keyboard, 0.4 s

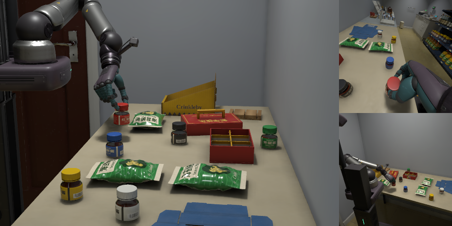R -153 341 1477, 39 90 -20, -45 0 -89, 23, tips 15 18 124, 14 69 125, 6 44 67, -9 40 60, -21 40 54. Base. Camera 458, 0 24 97, 100 0 0

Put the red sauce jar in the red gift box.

> d81 r21 s44 q15 x15 middle 0 0 -3 ring 0 0 -3 little 0 1 -2
